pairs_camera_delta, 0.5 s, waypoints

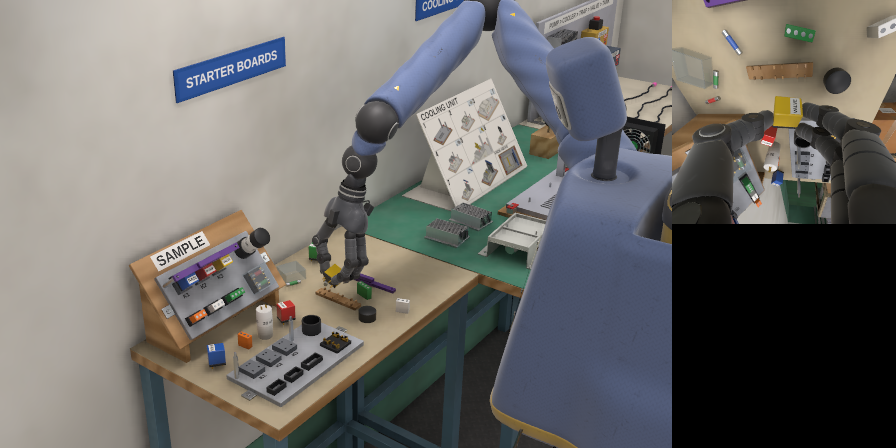R -7 104 1951, -22 91 35, 69 40 -61, 30, tips 0 -24 176, 15 30 177, -15 27 178. Camera 1069, -1 -89 -45

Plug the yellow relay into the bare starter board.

position x=+36 y=-17 z=+26 rotation rx=+23.9 ry=+5.0 rz=-22.3 grip=-15 thumb thumb_x=+0 thumb_y=+11 thumb_z=-3 index index_x=+0 index_y=-6 index_z=-1 middle middle_x=+0 middle_y=-12 middle_z=-3
